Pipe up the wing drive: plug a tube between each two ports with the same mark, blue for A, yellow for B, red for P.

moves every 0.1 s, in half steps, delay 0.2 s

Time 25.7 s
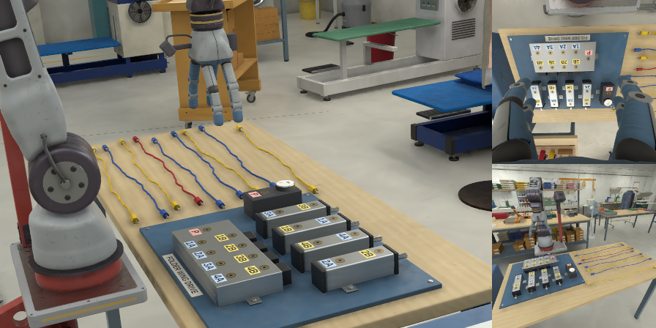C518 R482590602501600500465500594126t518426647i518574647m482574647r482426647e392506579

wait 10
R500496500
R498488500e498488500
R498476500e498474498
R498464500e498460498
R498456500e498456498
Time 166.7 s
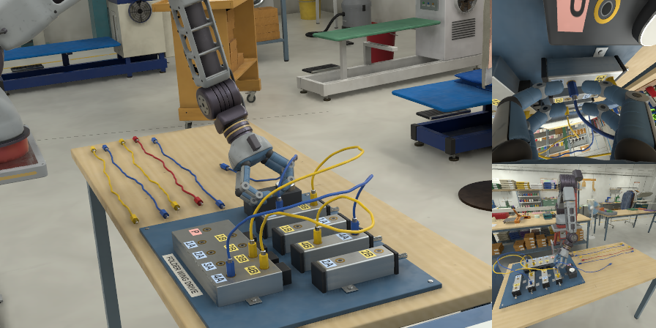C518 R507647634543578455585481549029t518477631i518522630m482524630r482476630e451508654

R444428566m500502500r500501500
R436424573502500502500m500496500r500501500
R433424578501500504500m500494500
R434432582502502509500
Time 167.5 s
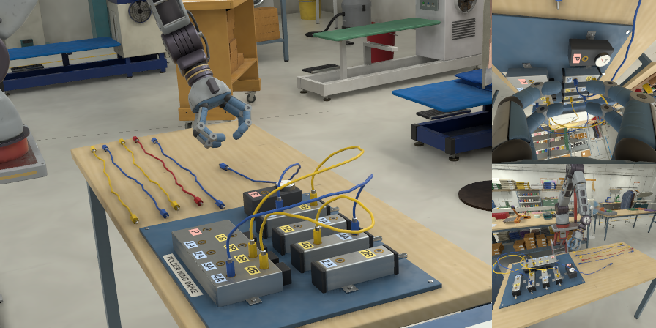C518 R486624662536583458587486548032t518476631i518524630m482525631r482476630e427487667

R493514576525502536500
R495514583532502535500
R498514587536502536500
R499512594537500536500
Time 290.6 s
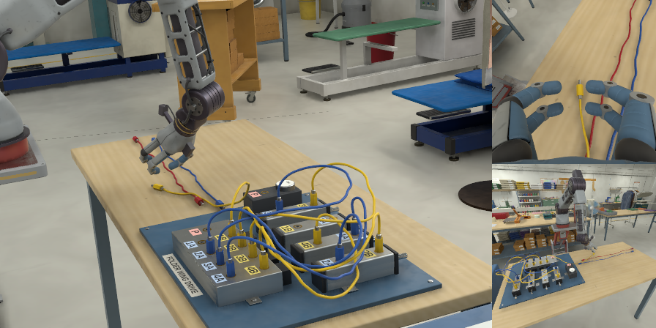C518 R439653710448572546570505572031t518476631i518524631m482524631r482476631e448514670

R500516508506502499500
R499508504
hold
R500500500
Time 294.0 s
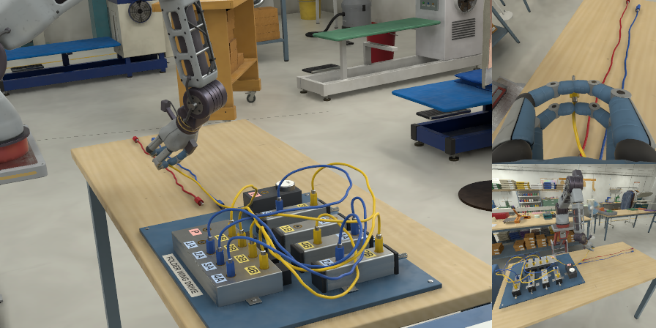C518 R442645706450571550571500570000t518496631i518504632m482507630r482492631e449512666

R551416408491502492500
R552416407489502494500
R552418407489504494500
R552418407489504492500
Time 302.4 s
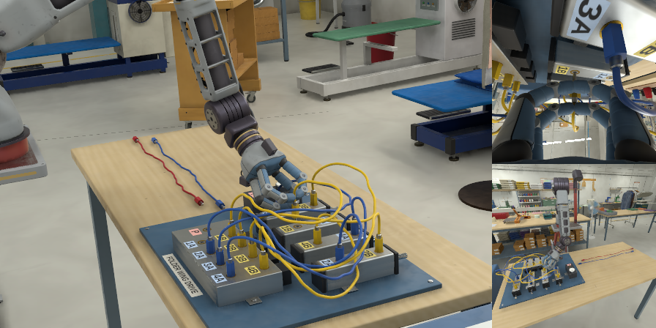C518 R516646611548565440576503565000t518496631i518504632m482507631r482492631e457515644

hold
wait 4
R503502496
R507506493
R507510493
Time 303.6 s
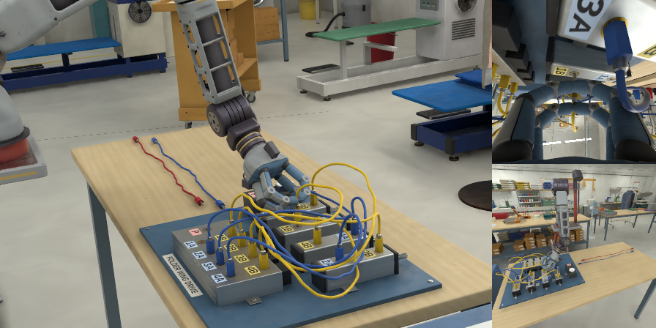C518 R517647610548565440576503565000t518496631i518504632m482507631r482492631e458517643

hold
R498504500
hold
hold
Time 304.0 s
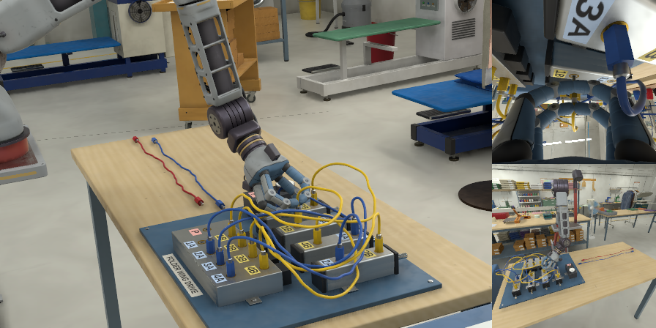C518 R517648610548565440576503565000t518496631i518504632m482507631r482492631e458517643

hold
hold
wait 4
R498508502495500495500
R495512503492500490500
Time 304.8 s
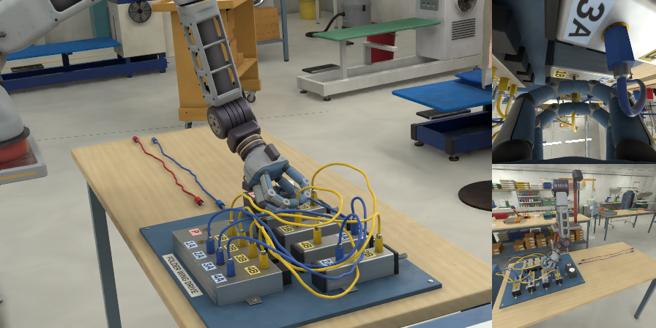C518 R517648610548565440576503565000t518496631i518504632m482507630r482492631e458517643

R495522503491498492500
R496530501
R498534500
R496536499
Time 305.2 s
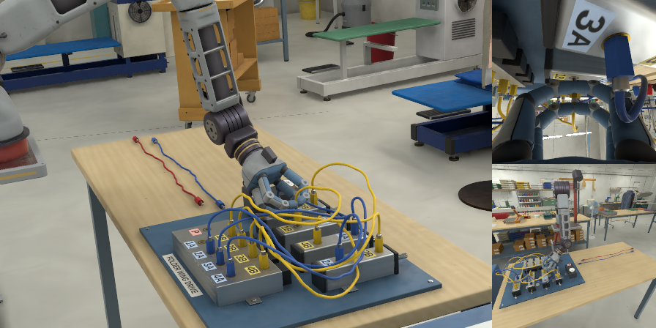C518 R517650610551560438577502564000t518496631i518504632m482507630r482492631e460521645

R496536497m500466467r500535466
R499526496m500466468
R496514497r500535467
R494500501
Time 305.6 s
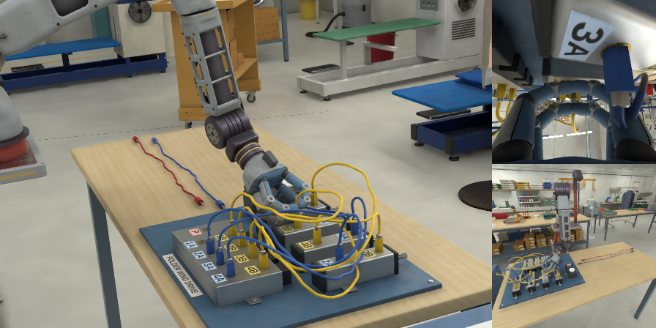C518 R517651610551560438577501564000t518496631i518504632m482507629r482492630e460522645

R494496501
R496496499m500466466r500535465
R498498500496498499500
R498500500
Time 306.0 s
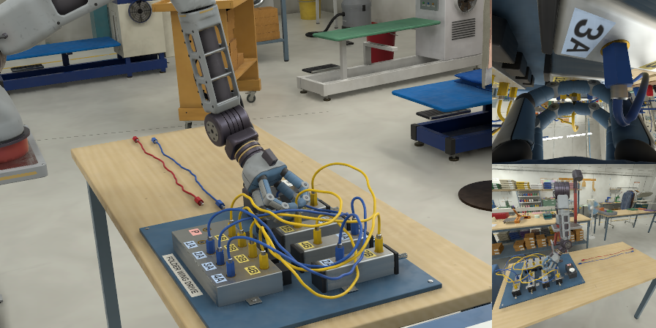C518 R517650610550561438577502564000t518496631i518504632m482507631r482492631e460521645

hold
hold
hold
hold
hold
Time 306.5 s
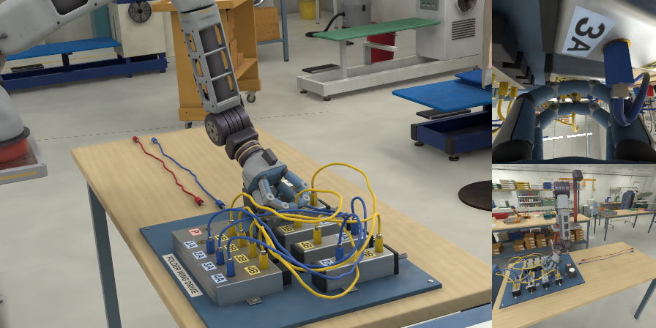C518 R516650610550561438577502564000t518496631i518504632m482507631r482492631e459521645

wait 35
Rt500520481i500469469m500470472r500531471
Rt500505492i500487487m500487488r500514487
Rt500487499i500512497m500510498r500491497
R498502500t500481502i500520500m500517500r500484499
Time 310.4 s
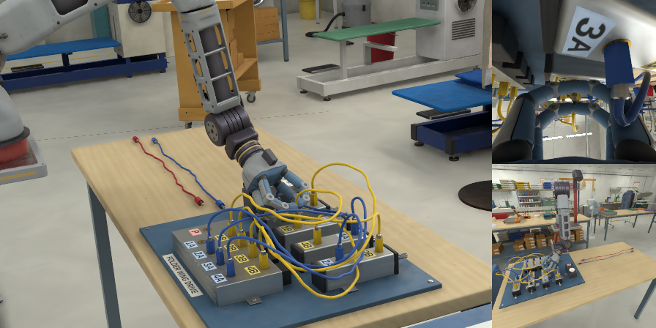C518 R516650610550561438577502564000t518496631i518504632m482507631r482492631e459521645

Ri500523502m500519501r500481501
Rt500491502i500519502m500512502r500488502
Rt500498500i500512500m500504501r500496501
Rt500500498
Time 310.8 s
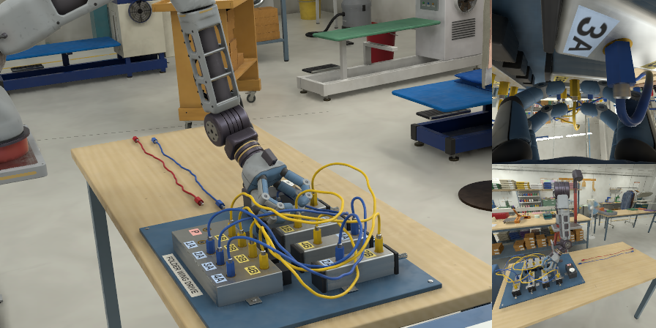C518 R516650610550561438577502564026t518478632i518520630m482521630r482479630e459521645

Rt500500499i500502500m500499500r500501500
Ri500499500
Ri500497500
Ri500496500
R494494509i500495500
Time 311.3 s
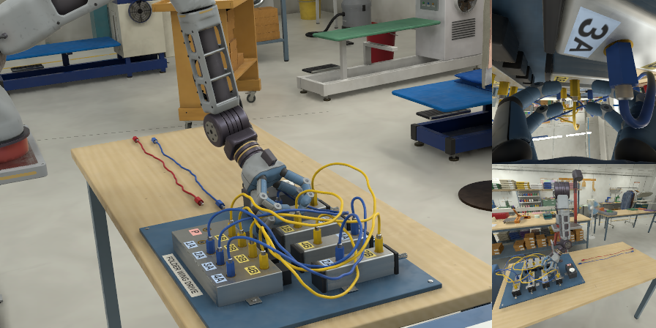C518 R516650610550560438576502564039t518476631i518531630m482524631r482476631e460521645

R483480521i500495500
R468460536i500495500
R455442548
R447428561
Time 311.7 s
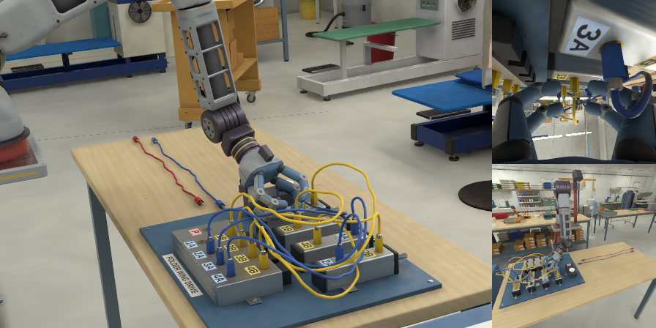C518 R514647613551560438576502565034t518476631i518526630m482524631r482476631e458519646

R439422569
R434416574
R433414576
R431414578i500501500
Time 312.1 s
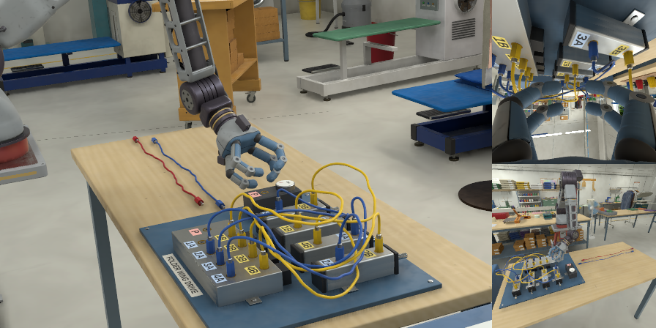C518 R503633626551560438576502565031t518476631i518523630m482524631r482476631e449506655

R431414580
R431416580497498504500
R430420582492494511500
R440446571483482525500
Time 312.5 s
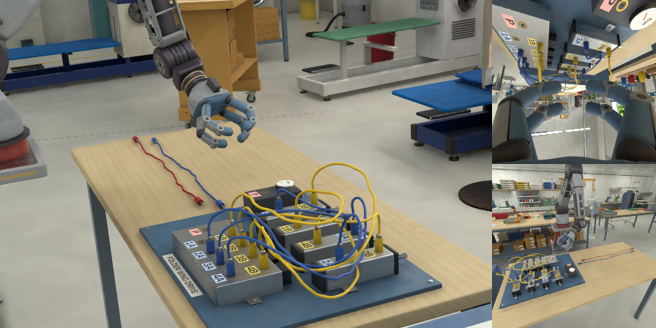C518 R489615642551560438576502565032t518476631i518524630m482524631r482476631e431490665

R458482555471470543500
R476518536462460554500
R484536529462456557500
R487544526463456560500
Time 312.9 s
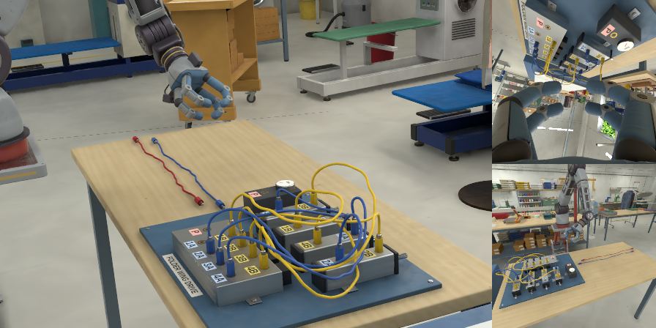C518 R478606655548561437561528574032t518476631i518524630m482524631r482476631e417481670

R489548524463456560500
R493548525466454558500
R493544525468454559500
R495536525469454561500
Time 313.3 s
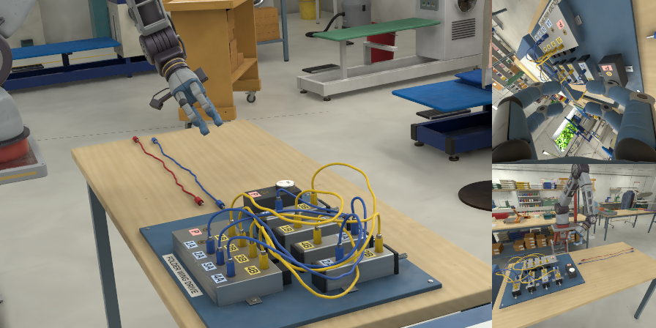C518 R475616660542563435517565574032t518476631i518524630m482524631r482476631e420487677

R497530526469454561500
R498524528469452559500
R498518528471452559500
R501520527473454560500
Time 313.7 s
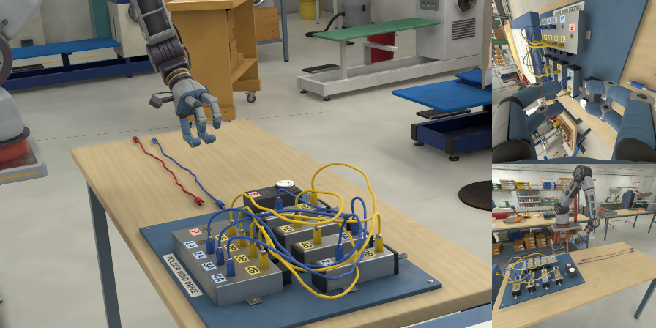C518 R474623666537565434465576555032t518476631i518524630m482524631r482476631e423494682

R501528525474456556500
R503540527477458552500
R503546527480460549500
R503556525482464545500
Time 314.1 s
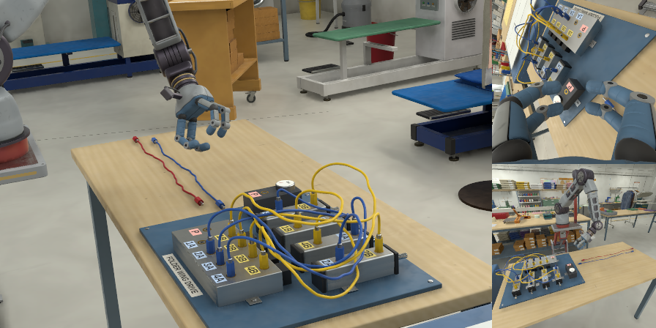C518 R473629672531567432420557519032t518476631i518524630m482524631r482476631e426501688

R501562523483466543500
R504566521486468540500
R504568519488470538500
R504568519489472534500
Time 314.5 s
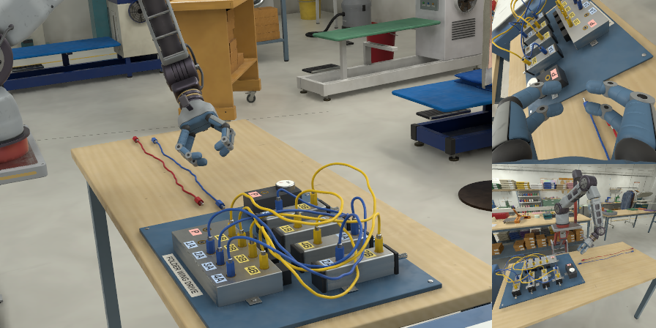C518 R474640676527567431406533495032t518476631i518524630m482524631r482476631e429509692

R504568519489474532500
R503558517492478527500
R502542511494484521500
R501524506498490512500
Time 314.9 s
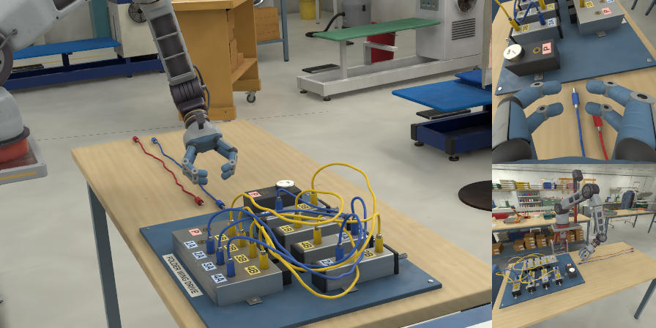C518 R475654680524568430404508475032t518476631i518524630m482524631r482476631e433522698

R501512504
hold
R500500500500500500500
hold
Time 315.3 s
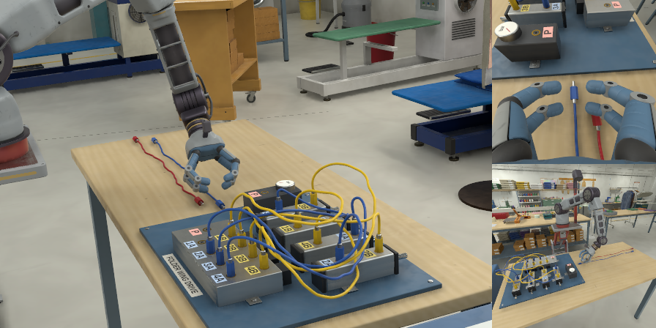C518 R475658681523568431405500469032t518476631i518524630m482524631r482476631e434528699

hold
R500502498
R505508487500498500500t500504500i500496500m500496500r500504500
R510514471500496502500t500505498i500493497m500492497r500508497
R512522464500494502500t500501500i500499500m500499500r500501500
R511526466500494500500t500499500i500499500m500498500r500502500
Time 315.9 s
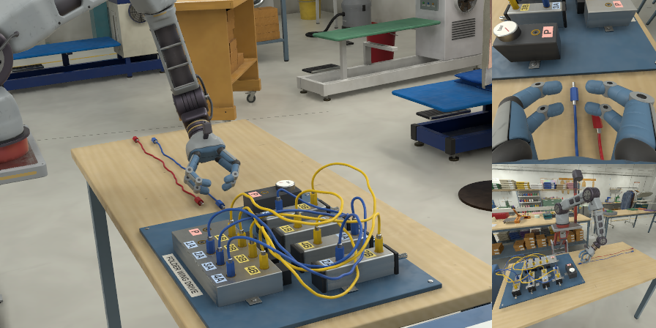C518 R476660679524568431405500468026t518479630i518521630m482521630r482479630e436529698

R507526477t500506497i500490496m500489495r500510496
R504524489t500500501i500500501m500500501r500500501
Rt500499501
Rm500506503
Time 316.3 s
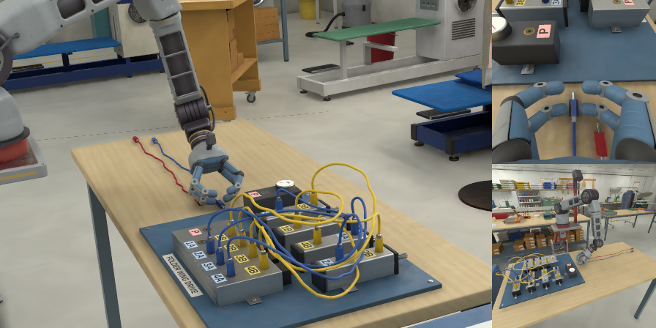C518 R477664674525568431406500465018t518482629i518516628m482515628r482485628e438531696

hold
Rr500499500
Rt500504500i500498500m500498500r500502500
Rt500506500i500495500m500495500r500505500
Rm500495500r500505500
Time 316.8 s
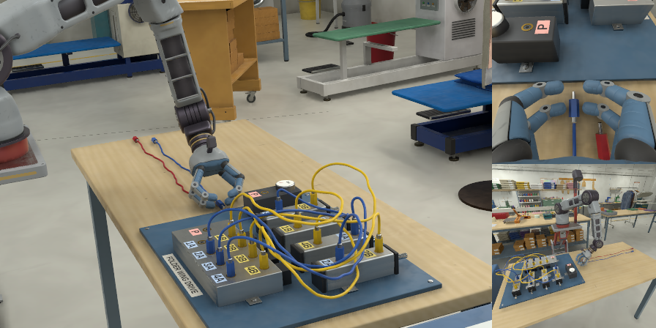C518 R478666674525568431406500465025t518479631i518520631m482520631r482480631e439533697

Rt500503500i500495500m500495500r500505500
Rt500502500i500495500m500495500r500505500
Rt500503500i500495500m500495500r500505500
R500502500t500503500i500495500m500500499r500500499
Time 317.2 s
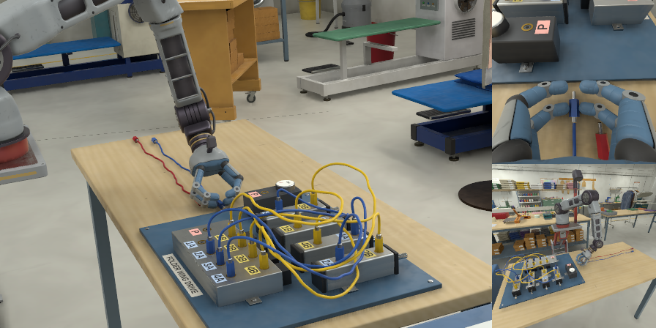C518 R478666674525568431406500465013t518485631i518515631m482514631r482485631e439533697

Rt500504500i500495500m500500499
Rt500504500i500495500
Rt500504500i500495500
Rt500504500i500496500
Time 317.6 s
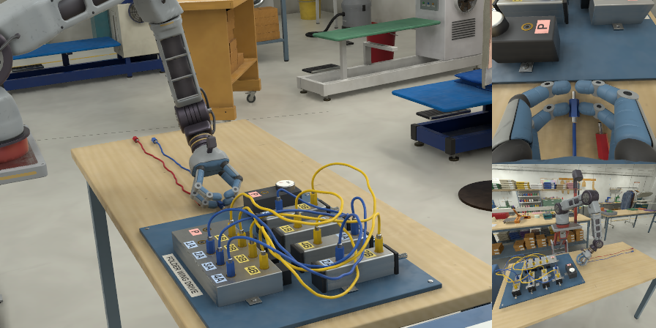C518 R478666674525568431406500465003t518489631i518509631m482514631r482485631e439533697

Rt500504500
Rt500499500i500499499
Rt500500498i500496497m500496498r500503498
Rr500503499
Rt500506496i500490494m500490495r500510495
Rt500503498i500495497m500495498r500505498
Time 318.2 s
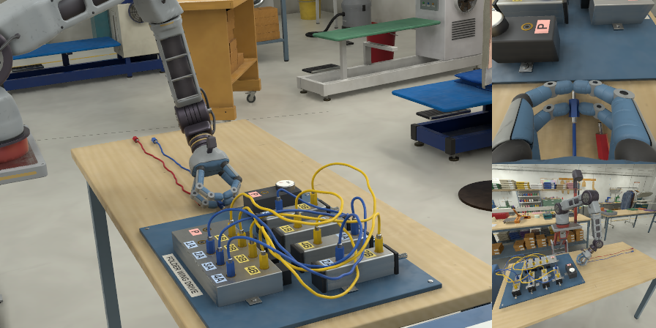C518 R478666674525568431406500465000t518492631i518506631m482514630r482485630e439533697

Rt500501499i500498499m500497499r500503499
Ri500498499
Ri500498499
R500500500
R500496500
R502482500i500498499
R507466504500498500500
R527466510500492500500
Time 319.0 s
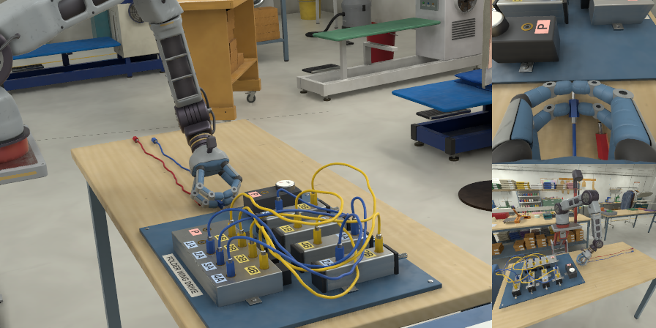C518 R478665674525568431406500465000t518492630i518504630m482513630r482486630e439532696

R545480518500486500500
R555500520500486500500t500501500
R549516518498486500500
R531526510
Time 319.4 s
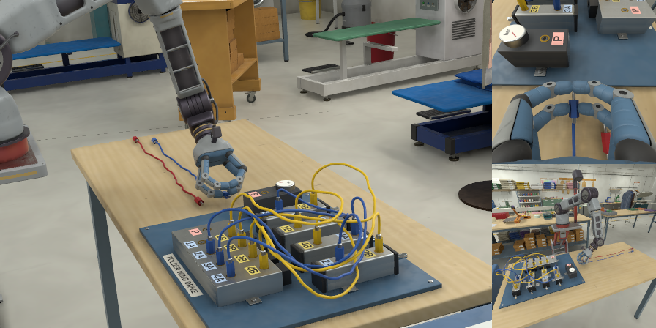C518 R484660676530568433409500459000t518492630i518504630m482513630r482486630e439530695

R511528504500496500500t500501499
R502520500
R500510500
hold
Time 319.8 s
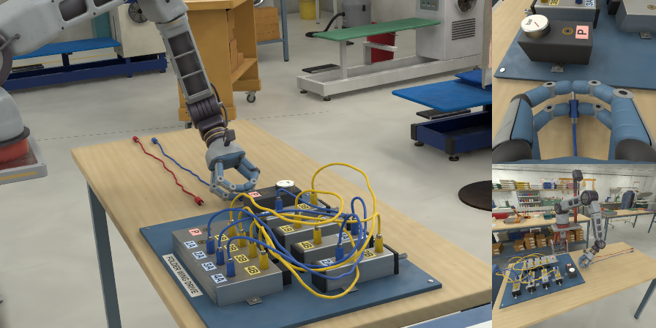C518 R490664678533568434411499455000t518491630i518504630m482513630r482486630e441534695

hold
Rt500500499i500500499m500499499r500502499
R500498500t500494501i500508501m500504500r500497500
Rt500487502i500517501m500509500r500492500
Rt500486501i500518501m500510501r500490501
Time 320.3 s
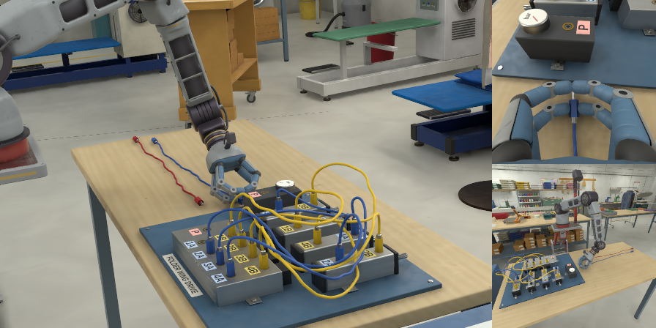C518 R490665678533568435411500455000t518491630i518505630m482513630r482486630e441535695

Ri500513500
Ri500506500m500504500
hold
hold
